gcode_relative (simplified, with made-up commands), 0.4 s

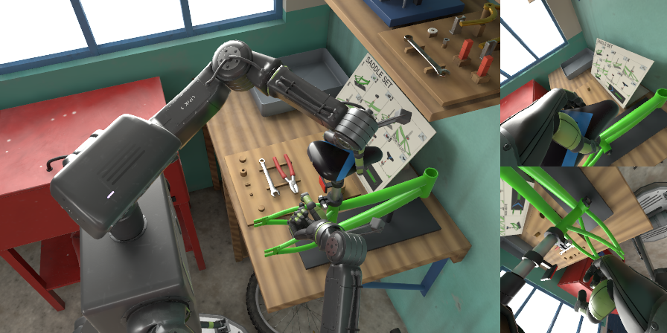R 400 106 1064, -15 98 10, -5 9 -99, 8, tips 17 31 106, 18 63 108, 7 43 74, -10 40 66, -22 39 59. L 541 130 1146, 20 -6 -98, -10 -99 4, 71, tips 15 -1 125, 21 -85 125, 4 -89 125, -13 -92 122, -28 -106 101. Base. Camera 153 -462 1898, 14 64 -75, 96 -28 -5

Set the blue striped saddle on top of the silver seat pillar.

T2 G91 G1 X0.3 Y-0.3 Z-10.4 A0.0 B0.0 C0.0 S56.1
